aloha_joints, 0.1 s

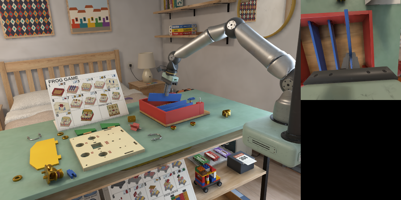R joints -2 49 28 76 -15 47 -63, 663 247 116, 14 23 -96, 99 1 14, 7. Torso joints 502. Base. Camera -511 940 502, 86 -42 -29, -46 -88 -7
[-0.035, 0.852, 0.485, 1.330, -0.259, 0.820, -1.106, 0.06, 0.502, 0.000, 0.000, 0.000]

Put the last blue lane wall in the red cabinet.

[-0.039, 0.858, 0.483, 1.325, -0.258, 0.835, -1.104, 0.00, 0.502, 0.000, 0.000, 0.000]
